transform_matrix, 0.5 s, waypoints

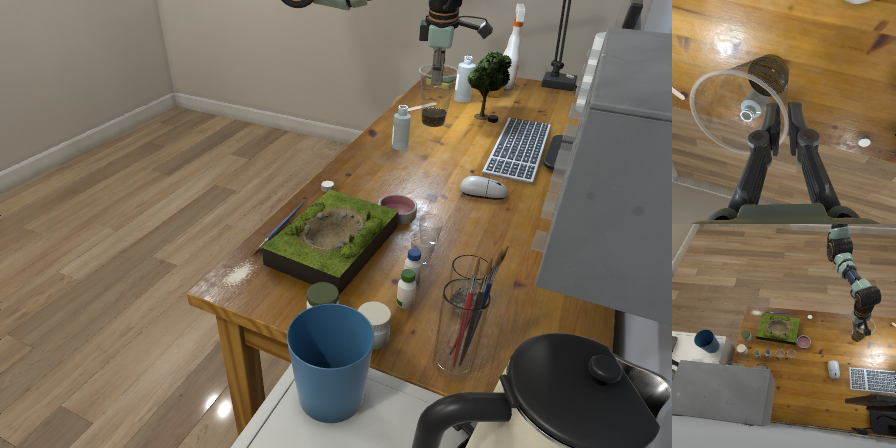R 515 -1 237, 3 17 -98, -17 -97 -17, 7. Base. Camera 368 -1179 624, -6 82 -57, 100 8 0
matrix: 0.985 -0.169 0.034 0.515 -0.173 -0.970 0.171 -0.001 0.004 -0.174 -0.985 0.237; gripper: 0.007
base: 0.000 0.000 0.000

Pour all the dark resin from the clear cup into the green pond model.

matrix: 1.000 -0.021 0.004 0.480 -0.021 -0.993 0.119 -0.125 0.001 -0.119 -0.993 0.233; gripper: 0.000
